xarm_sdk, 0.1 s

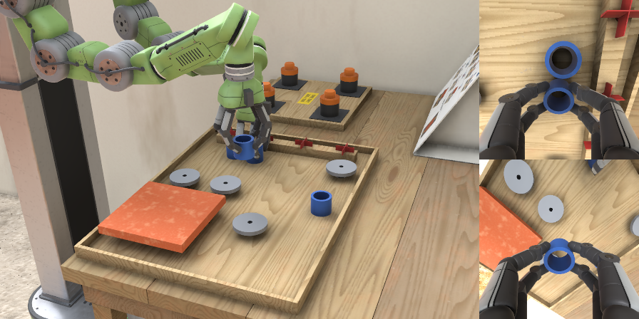R 616 -197 967, 0 0 -100, 70 72 0, 25, tips 19 -20 146, 18 21 146, -18 20 146, -18 -20 145. L 546 16 842, 0 0 -100, 3 100 0, 29, tips 18 22 147, 18 -23 147, -18 -24 147, -18 22 147. Base. Camera 1104 -1231 1515, -39 80 -46, 91 41 -5
right.set_servo_cartesian([616.1, -197.4, 967.4, 180.0, 0.2, 136.0])
right.set_gripper_position(170)
right.move_thumb(18.7, -20.0, 145.7)
right.move_index(18.4, 21.2, 145.5)
right.move_middle(-18.4, 20.2, 145.5)
right.move_ring(-18.4, -19.6, 145.4)
left.set_servo_cartesian([545.7, 16.1, 841.6, 179.8, 0.1, 178.6])
left.set_gripper_position(194)
left.move_thumb(18.4, 22.2, 147.2)
left.move_index(18.4, -22.6, 146.9)
left.move_middle(-18.4, -24.0, 146.9)
left.move_ring(-18.4, 21.9, 146.9)
base.move(0.0, 0.0, 0.0)

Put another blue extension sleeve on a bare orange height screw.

right.set_servo_cartesian([616.2, -197.3, 967.4, 180.0, 0.1, 136.0])
right.set_gripper_position(69)
right.move_thumb(18.1, -5.9, 140.3)
right.move_index(19.4, -0.7, 136.6)
right.move_middle(-17.4, -1.8, 136.5)
right.move_ring(-17.4, 1.4, 136.5)
left.set_servo_cartesian([545.9, 16.2, 857.4, 179.8, 0.0, 178.6])
left.set_gripper_position(73)
left.move_thumb(18.4, 8.5, 141.7)
left.move_index(18.4, -5.2, 139.9)
left.move_middle(-18.4, -4.7, 139.8)
left.move_ring(-18.4, 5.0, 139.9)
